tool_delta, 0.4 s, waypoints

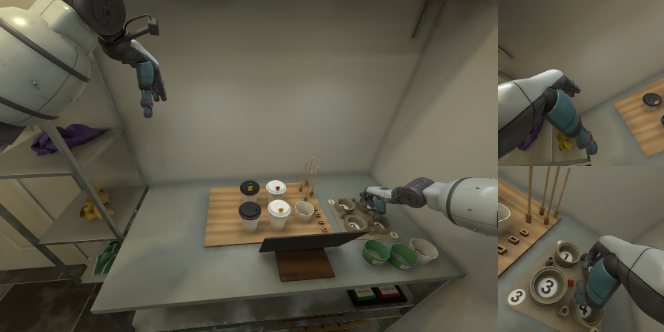R 530 678 597, -4 100 0, -6 0 100, 14, tips 24 34 133, 26 83 135, 8 54 93. L -277 187 577, 0 100 0, 12 0 -99, 119, tips 22 14 152, 30 -130 154, 6 -130 154. Base. Camera 749, 0 58 81, 100 0 0

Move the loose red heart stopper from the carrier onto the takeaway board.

R498502573497504497501t500500501i500500500m500500500 L500500500 B500500500
